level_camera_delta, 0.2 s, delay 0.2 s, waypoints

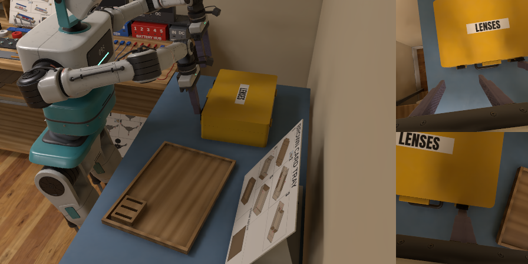R -1 855 1273, 19 98 -5, -24 0 -97, 0. L 34 752 1503, 20 98 -5, -23 0 -97, 90. Base. Camera 934, 0 60 80, 100 0 0

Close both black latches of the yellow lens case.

R480450500500500499570 L499501500500500499500 B500500500
